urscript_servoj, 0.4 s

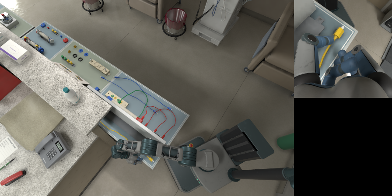R joints 29 7 62 71 -35 87 -21, 480 -215 824, -51 40 -76, 84 41 -35, 22, tips 0 -45 157, -17 0 125, 0 -4 144, 23 0 95. Torso joints 579. Base. Camera 457 -79 2247, -16 -38 -91, -90 43 -3
servoj([0.5025, 0.1197, 1.0768, 1.2467, -0.6042, 1.5190, -0.3604])
rq_move(220)
set_thumb([0.000, -0.045, 0.157])
set_index([-0.017, 0.000, 0.125])
set_middle([0.000, -0.004, 0.144])
set_ring([0.023, 0.000, 0.095])
set_torso([0.579])
set_base([0.000, 0.000, 0.0000])

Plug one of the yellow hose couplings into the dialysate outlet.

servoj([0.6571, -0.1204, 1.0231, 1.3869, -0.4850, 1.4253, -0.4317])
rq_move(244)
set_thumb([0.000, -0.046, 0.158])
set_index([-0.020, 0.000, 0.121])
set_middle([0.000, -0.009, 0.141])
set_ring([0.023, 0.000, 0.099])
set_base([0.000, 0.000, -0.0005])
